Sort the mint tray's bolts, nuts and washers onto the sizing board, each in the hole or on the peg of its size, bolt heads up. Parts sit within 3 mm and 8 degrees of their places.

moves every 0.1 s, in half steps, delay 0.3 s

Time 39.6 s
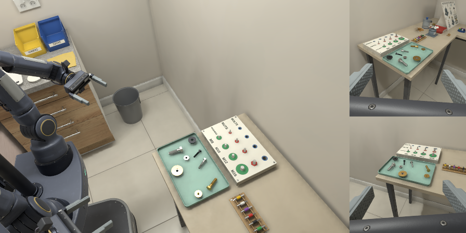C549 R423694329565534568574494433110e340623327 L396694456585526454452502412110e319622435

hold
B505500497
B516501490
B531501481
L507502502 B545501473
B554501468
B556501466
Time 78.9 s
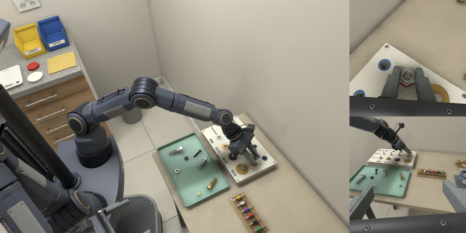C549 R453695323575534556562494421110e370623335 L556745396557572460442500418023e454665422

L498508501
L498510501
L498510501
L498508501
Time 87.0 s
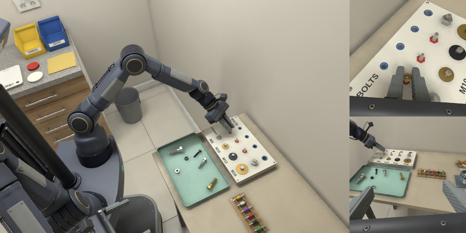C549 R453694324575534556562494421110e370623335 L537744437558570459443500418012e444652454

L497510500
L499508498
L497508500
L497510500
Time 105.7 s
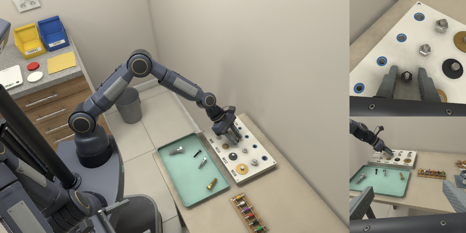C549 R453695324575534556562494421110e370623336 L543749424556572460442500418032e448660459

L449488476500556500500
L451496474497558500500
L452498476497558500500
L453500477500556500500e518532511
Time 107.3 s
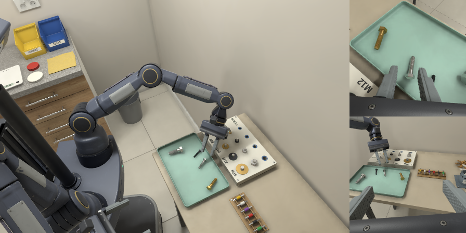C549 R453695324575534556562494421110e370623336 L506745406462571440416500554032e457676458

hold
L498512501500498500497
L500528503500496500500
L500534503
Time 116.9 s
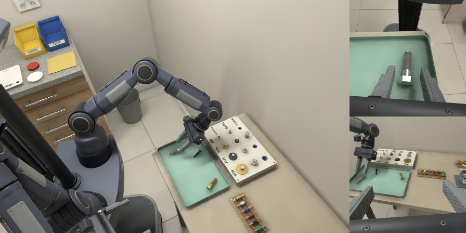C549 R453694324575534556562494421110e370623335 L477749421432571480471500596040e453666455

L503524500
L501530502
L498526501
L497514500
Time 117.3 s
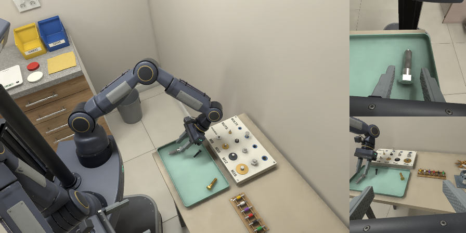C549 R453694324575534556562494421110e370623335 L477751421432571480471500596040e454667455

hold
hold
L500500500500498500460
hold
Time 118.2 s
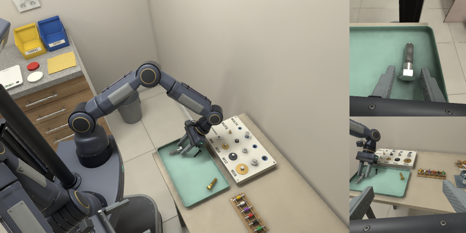C549 R453694324575534556562494421110e370623335 L478755421432571479470500595040e455671455

L509472498499502496500
L524448494499502490500
L560438487503506476500
L591440479504510459500
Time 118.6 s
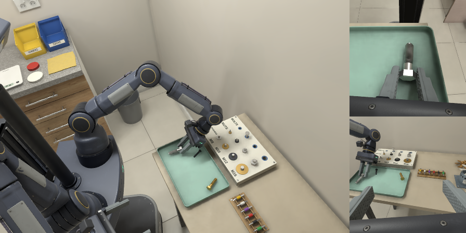C549 R453694324575534556562494421110e370623335 L478755421432571479470500595026e455670455

L604446475506510449500
L603454478506510444500
L598460481506512444500
L598462481505512442500
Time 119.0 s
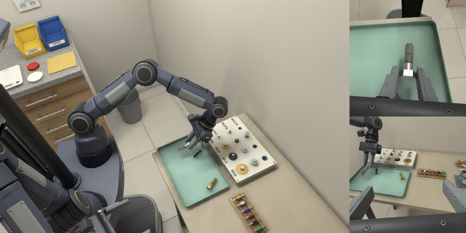C549 R453694324575534556562494421110e370623335 L490743418445582483475503597026e453665451

L596466482505512442500
L593472482506512444500
L596480479506510444500
L602488479505510442500e499498487
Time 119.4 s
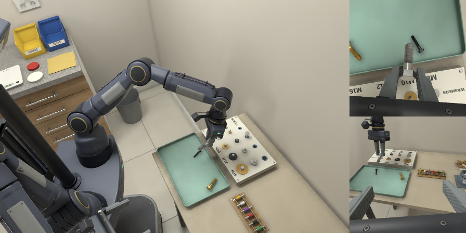C549 R453694324575534556562494421110e370623335 L512734413482598490485507599026e451658444

L608496480505512442500e507508486
L615502479506512444500e516520478
L618510476508512445500e526536469
L615520476506510449500
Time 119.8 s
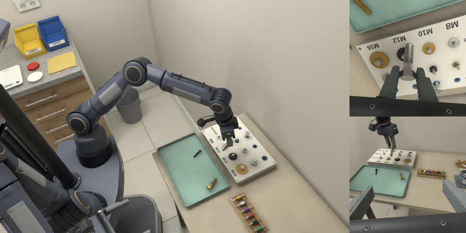C549 R453695323575534556562494421110e370623335 L533730409522597494496507600026e449655441

L590530482502508463500
L555532489500504479500
L526522499501502489500
hold
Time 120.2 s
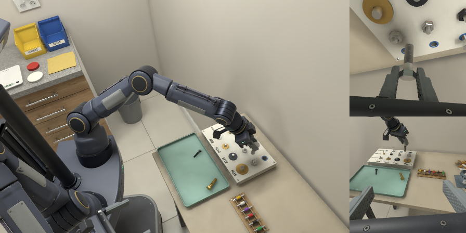C549 R453695323575534556562494421110e370623335 L559732404557582495507501600026e455663434

hold
hold
hold
hold
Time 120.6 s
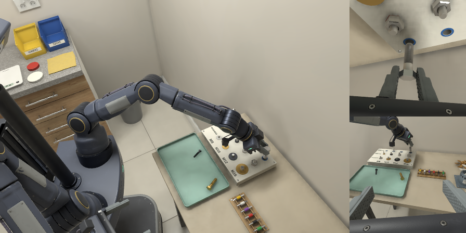C549 R453695323575534556562494421110e370623335 L567737402565576494509500600026e458669432

hold
L498500501
hold
hold
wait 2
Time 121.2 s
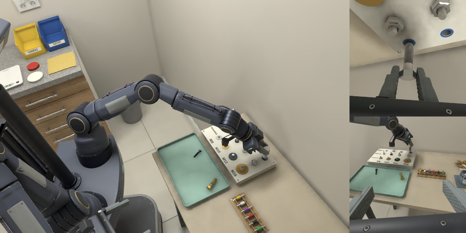C549 R453695323575534556562494421110e370623335 L567737403565576494509500600026e458670432

L497498500
L499502498
L499506498
L497508500
L497508503
L498508501
L498508501
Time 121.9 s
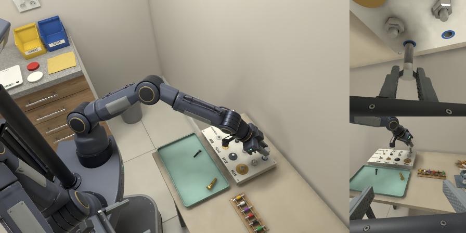C549 R453695323575534556562494421110e370623335 L567738402565576494509500600026e458670432

L498506501
L498506501
L497506500
L497506500
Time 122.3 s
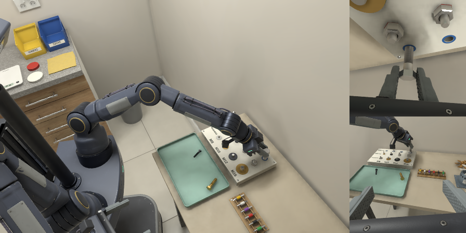C549 R453695323575534556562494421110e370623335 L567741402565576494509500600026e459671431

L497508500
L498508501
L497506503
hold
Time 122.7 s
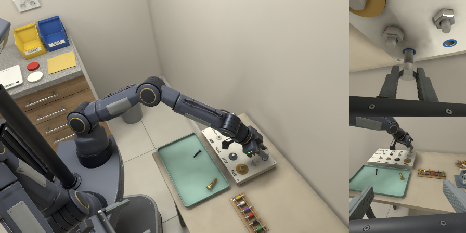C549 R453695323575534556562494421110e370623335 L567743402565576494509500600026e459672431

hold
hold
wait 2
L499496498
hold
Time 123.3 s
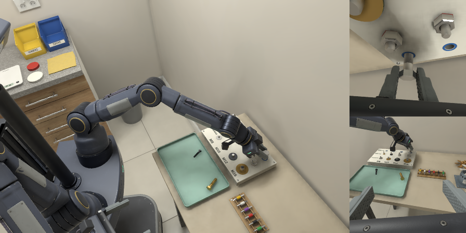C549 R453695323575534556562494421110e370623335 L567744402565576494509500600026e459672431

hold
hold
L498498501500500500510
L498498501500500500508
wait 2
L494484500
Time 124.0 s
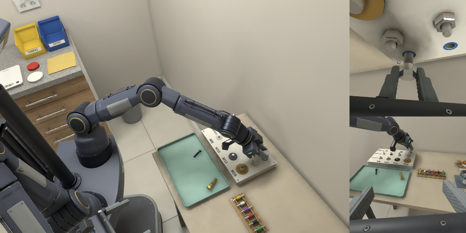C549 R453695323575534556562494421110e370623335 L567744402565576494509500600026e459673431

L492458499
L471448491497494508500
L435456477488486526500
L411478469485480540500
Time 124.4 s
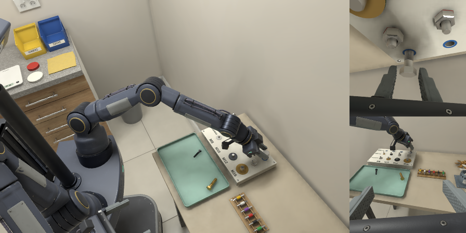C549 R453695323575534556562494421110e370623335 L567743402565576494509500600034e459672431

L407496473483478547500
L412512479483478547500
L419514486483476547500
L421514492481476548500
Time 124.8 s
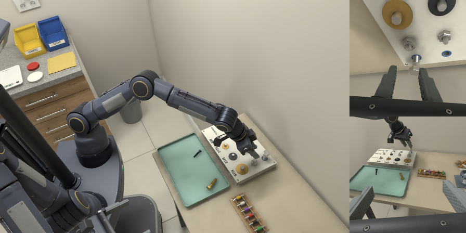C549 R453694323575534556562494421110e370623335 L552735397548587494497509600034e455663431

L422512499481476551500
L424514508483478550500
L427514517481478548500
L429512525481476548500
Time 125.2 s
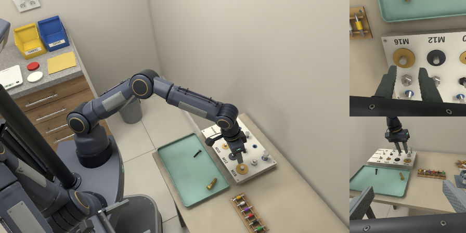C549 R453695323575534556562494421110e370623335 L536737394517598487475517595034e455663432

L433512533483476547500
L434514540481476548500
L435514547481478548500
L434518558481478548500e504536565
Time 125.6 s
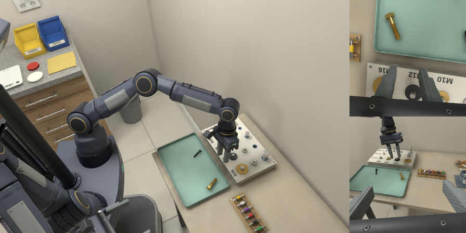C549 R453695323575534556562494421110e370623335 L520740398486596474453516587034e456667438

L436520564483478547500e497536569
L444522560486482539500e498534561
L456526547491488526500e496526546
L471522528495492515500e497516527
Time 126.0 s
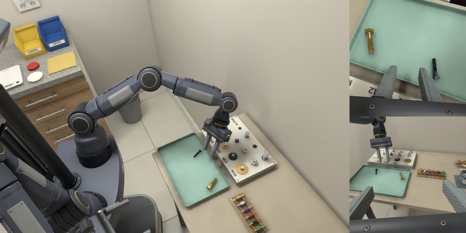C549 R453695323575534556562494421110e370623335 L508743407463584460437509577034e457672450

L485510513
hold
hold
hold
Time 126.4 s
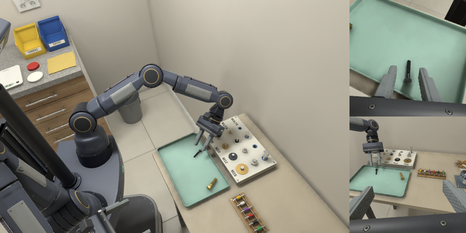C549 R453694324575534556562494421110e370623335 L499749418451571449428500569034e456677460

L499498498500500500489
hold
hold
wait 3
L498508501
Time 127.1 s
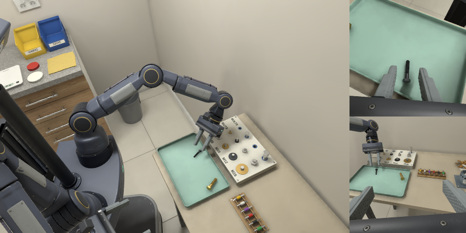C549 R453694324575534556562494421110e370623335 L499748418451571449428500569034e456677461

L498522501
L498532501
L500534500
L499524498
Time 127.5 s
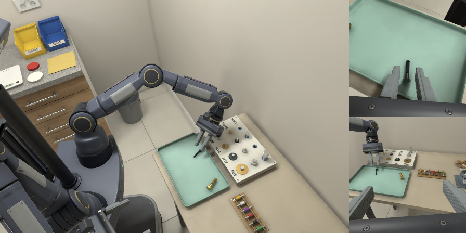C549 R453694324575534556562494421110e370623335 L499749418451571449428500569023e456678461

L497510500
hold
hold
hold
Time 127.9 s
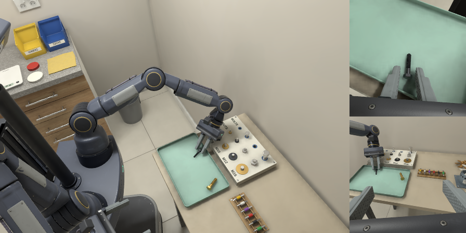C549 R453695324575534556562494421110e370623335 L499756418451570449428500569023e458681460

L499498498500500500476
hold
hold
hold
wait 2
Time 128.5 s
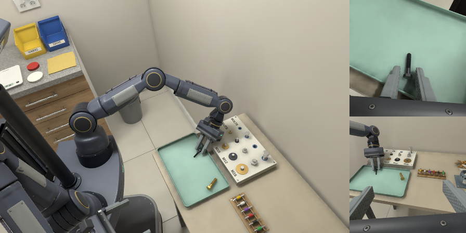C549 R453694324575534556562494421110e370623335 L499756418451571449428500569023e458681460

L501486502500502497500
L507462505502502493500
L518448511507508483500
L534446521512516468500
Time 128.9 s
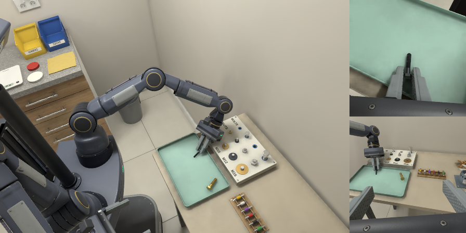C549 R453694324575534556562494421110e370623335 L499756418451571449428500569013e458681460

L547454526515520460500
L549464529517522456500
L548470527517522453500
L545472527519522452500
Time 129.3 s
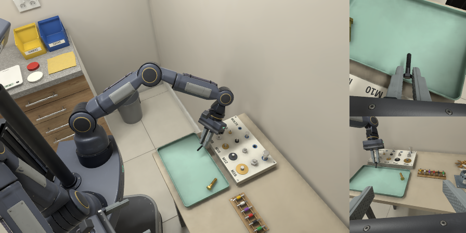C549 R453694324575534556562494421110e370623335 L505746421460581457435507575013e456674459

L541476525518522454500
L541476525518522454500
L544476525517522453500
L542476524516522454500
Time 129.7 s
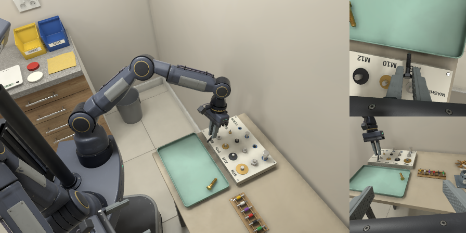C549 R453694324575534556562494421110e370623335 L515740427485595474452516586013e451663457

L544476525517522456500
L545478527518522454500
L548484527517522453500
L552492529516522454500e486492518
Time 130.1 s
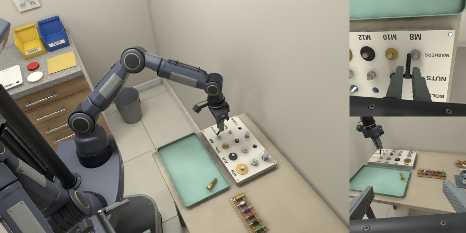C549 R453694324575534556562494421110e370623335 L525735432515598486474517595013e444654458

L556508533517522456500e497504518
L558526532517522456500e509514511
L551536527514518461500
L536538519509512474500
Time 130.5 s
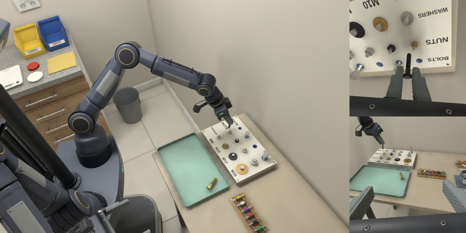C549 R453694324575534556562494421110e370623335 L537732438546589493495510599013e440650460

L518530511504506486500
L505516506
hold
hold
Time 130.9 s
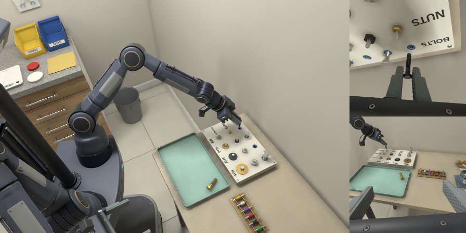C549 R453694324575534556562494421110e370623335 L546740443565576494509500600013e442654461

hold
L500500500
L500504500
L498506501497500500500
L497508500
L497508500
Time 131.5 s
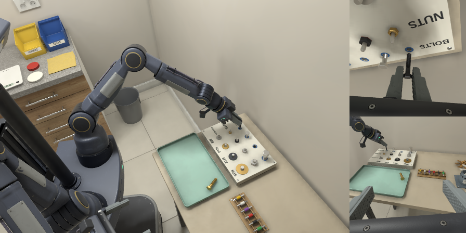C549 R453694324575534556562494421110e370623335 L547741444566575494509500600013e443655461

L497508500
L497508500
L497512500
L500512500
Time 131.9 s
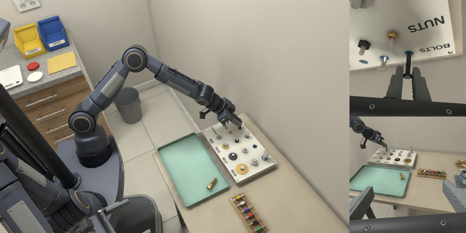C549 R453694324575534556562494421110e370623335 L547743444566575493509502600013e444656462

L500508500
L498508501
L498508501
L498508501
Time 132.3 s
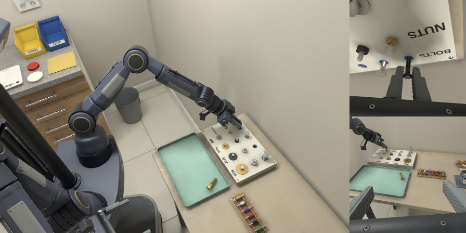C549 R453695324575534556562494421110e370623335 L547746444566575493509502600013e445657462

L500508500
L499506498
hold
L498500501
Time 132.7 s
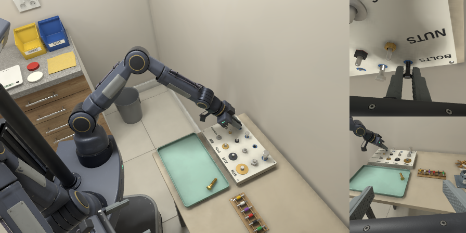C549 R453694324575534556562494421110e370623335 L547748444566575493509502600013e446658461

hold
hold
L498498501502500499515
hold
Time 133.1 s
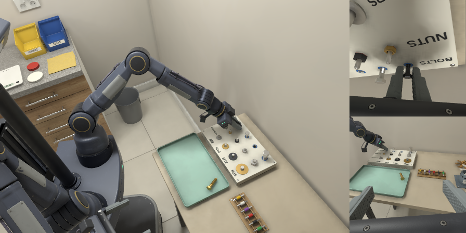C549 R453694324575534556562494421110e370623335 L547749444566575493509502600013e446658461

hold
hold
hold
hold
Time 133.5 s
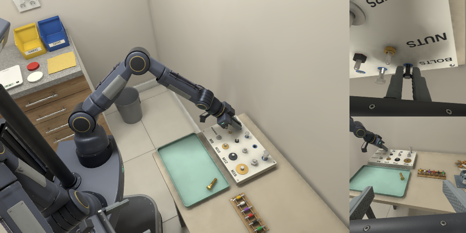C549 R453694324575534556562494421110e370623335 L547749444566575493509501600013e446658461

L493486495501502502500
L485462492505506503500
L468448485514516507500
L446454473526528512500
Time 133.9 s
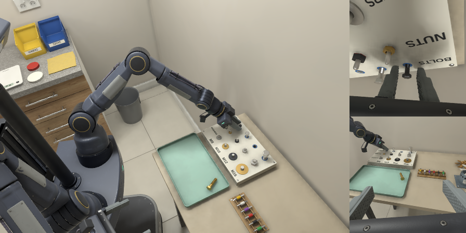C549 R453694324575534556562494421110e370623335 L547749444566575493509501600028e446658460

L436468466534534515500
L434482462536538516500
L434490462536540516500
L441496464536538516500
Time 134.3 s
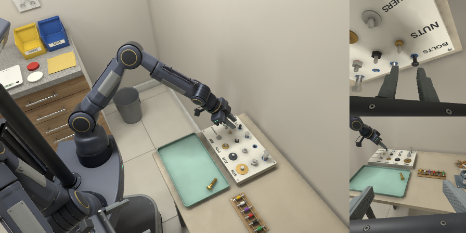C549 R453694324575534556562494421110e370623335 L539739440560580495524488596028e441651461

L447496461536538516500
L450496459536540516500
L454496457536538516500
L459496456536536516500
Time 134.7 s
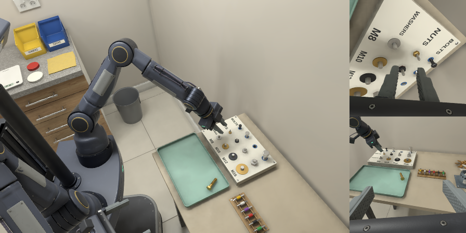C549 R453694324575534556562494421110e370623335 L525738432549587502553468579028e436645457

L462496454536538516500e509500468
L466496453536538516500e512504465
L471498449536538516500
L475498445534538515500
